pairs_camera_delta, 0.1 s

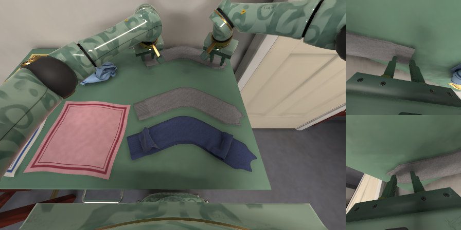R 194 -238 578, 21 19 96, -84 -46 28, 37. L -113 -262 592, -19 4 98, -92 34 -19, 34. Base. Head 0 60. Camera 1189, 0 -50 -87

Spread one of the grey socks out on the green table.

R: position x=+1 y=+1 z=+9 rotation rx=+0.1 ry=+0.0 rz=+0.0 | L: position x=+1 y=+1 z=+8 rotation rx=+0.1 ry=+0.1 rz=+0.0 | base forward=+0 left=+0 turn_left=+0.0
